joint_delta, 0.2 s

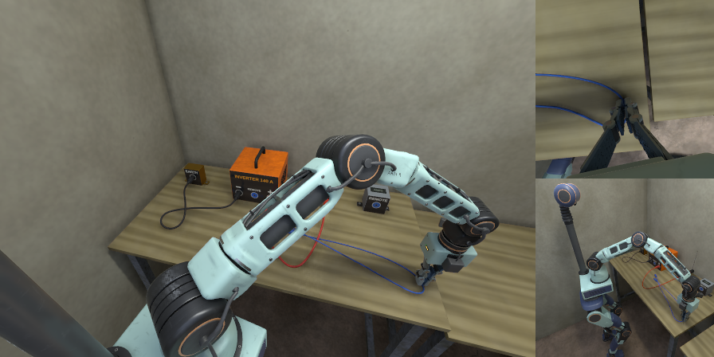R joints 32 58 -32 72 36 58 -85, 446 -462 25, 6 2 -100, 26 -96 0, 3. Torso joints 347. Base. Camera -96 -191 700, 74 31 -60, 38 -93 -1

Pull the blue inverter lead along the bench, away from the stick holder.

R500500500500500500500497 B500500500
